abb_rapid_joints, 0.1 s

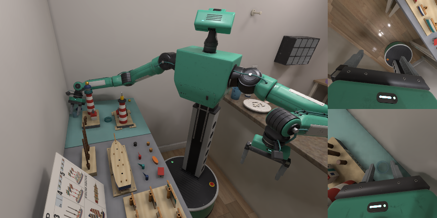R joints 5 58 15 47 82 -70 -72, 462 -816 32, 47 18 -86, 37 -93 0, 47. L joints 45 78 -37 122 87 -102 40, 444 419 291, 0 0 -100, 0 -100 0, 110. Torso joints 744. Base. Camera 1039 357 782, -73 -47 -50, -57 82 7
T_ROB_R: MoveAbsJ [5.1,57.8,14.9,46.6,82.3,-70.2,-72.4], vmax, fine, tool0;
T_ROB_R: g_MoveTo 47.5;
T_ROB_L: MoveAbsJ [45.1,77.7,-37.4,122.1,87.1,-101.6,40.0], vmax, fine, tool0;
T_ROB_L: g_MoveTo 110.0;
Set_torso [744.0];
Set_base [0.0,0.0,0.0];

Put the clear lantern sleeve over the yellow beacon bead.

T_ROB_R: MoveAbsJ [5.4,57.5,14.7,46.2,82.1,-69.8,-72.7], vmax, fine, tool0;
T_ROB_L: MoveAbsJ [45.0,77.7,-37.4,122.1,87.1,-101.6,40.0], vmax, fine, tool0;
Set_base [-0.1,-0.1,0.0];
